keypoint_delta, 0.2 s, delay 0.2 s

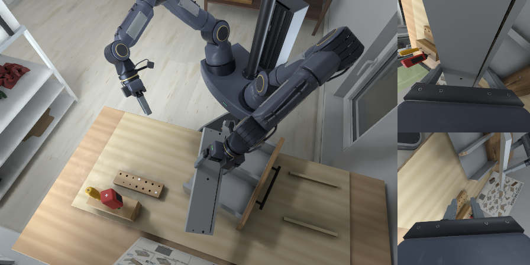R -206 707 513, 36 77 -53, 43 -64 -64, 32. L 32 752 301, -47 87 -13, 88 47 -5, 100. Base. Camera 988, -1 86 51, 100 2 0

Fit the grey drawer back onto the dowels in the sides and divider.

R500501500500500500500500500 L456515557442488510488470560 B500500500
